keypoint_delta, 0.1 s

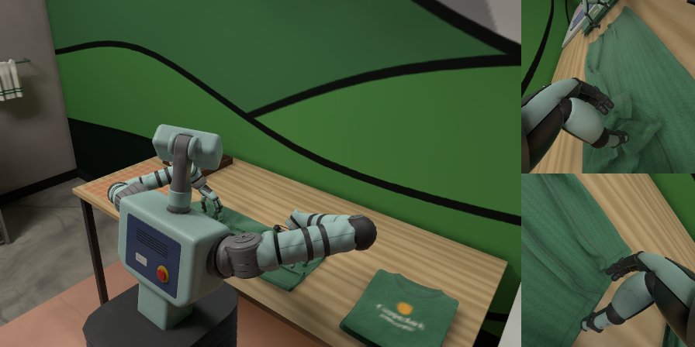R 167 958 1188, -17 96 -21, 61 27 75, 70, tips 12 -2 104, 18 81 105, 3 80 105. L -181 945 1491, 2 100 -1, -93 2 35, 38, tips 13 -14 105, 18 -65 105, 4 -64 106. Base. Camera 1020, 1 45 89, 100 -3 0

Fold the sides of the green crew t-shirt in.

R500500500503501504497499497t500501500i500500500m500500500 L496509503506501502495501497t500500500i501501501m500500500 B500500500
